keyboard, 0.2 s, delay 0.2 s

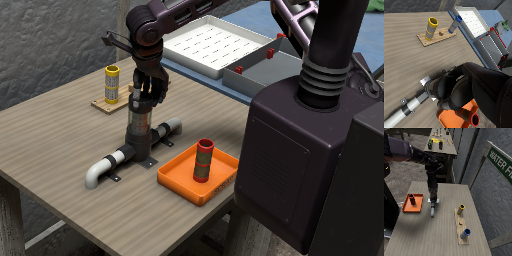R -50 610 1012, -13 94 -30, 34 33 88, 50, tips 9 10 104, 19 73 105, 4 73 105, -11 67 102, -23 68 92. Camera 765, 6 55 83, 99 -11 0

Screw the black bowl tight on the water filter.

> e4 x16 thumb 2 0 0
